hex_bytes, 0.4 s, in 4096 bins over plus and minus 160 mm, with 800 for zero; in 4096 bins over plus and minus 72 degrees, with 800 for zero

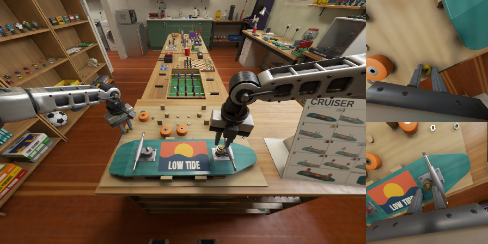R 137 350 250, 0 100 0, 98 0 -22, 25. L -275 453 399, 0 100 0, -67 0 -74, 24. Base. Head 0 45. Camera 473, 0 71 71, 100 0 0

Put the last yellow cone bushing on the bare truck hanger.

800800800800800800C4A9CF8225A48027FE6F9D19800800800800800
